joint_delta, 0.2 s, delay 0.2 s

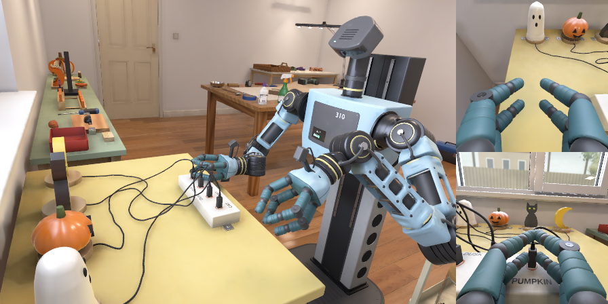R joints 20 26 -52 116 -54 -59 162, 558 -84 820, 99 1 10, 0 -100 6, 0, tips 19 -1 130, 19 7 133, -19 11 130, -19 -10 130. L joints 25 47 -8 127 35 -84 121, 555 295 873, 82 0 -57, 0 -100 0, 22, tips 18 19 131, 19 -19 131, -19 -19 131, -19 19 131. Torso joints 483. Base. Camera 871 679 1187, -45 -82 -35, -89 46 7

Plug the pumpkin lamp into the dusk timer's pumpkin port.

R482491510482483518512500t499536467i500450442m500452451r500547452 L506498496495500499499501t500499500i500499500m500499500r500501500 T499 B500500500
